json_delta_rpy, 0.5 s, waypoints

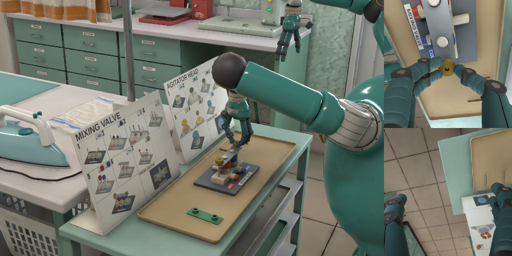R 453 -273 323, 0 0 -100, 0 100 0, 126, tips 0 -75 146, 12 74 147, -12 74 147. L 429 122 110, -2 0 -100, 100 -8 -2, 16, tips 0 17 145, 12 -15 146, -12 -16 146. Base. Camera -342 1385 798, 55 -73 -40, -80 -61 0

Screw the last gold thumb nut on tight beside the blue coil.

{"right": {"position": {"x": -0.3, "y": 0.1, "z": 0.3}}, "left": {"position": {"x": -0.8, "y": -0.3, "z": -0.1}, "rotation": {"roll": 0.6, "pitch": 0.0, "yaw": -68.1}, "grip": 0.01, "thumb": {"thumb_x": 0.0, "thumb_y": -11.8, "thumb_z": -4.9}, "index": {"index_x": 0.0, "index_y": 9.1, "index_z": -3.0}, "middle": {"middle_x": 0.0, "middle_y": 9.0, "middle_z": -3.0}}, "base": {"forward": -0.1, "left": 0.1, "turn_left": 0.0}}
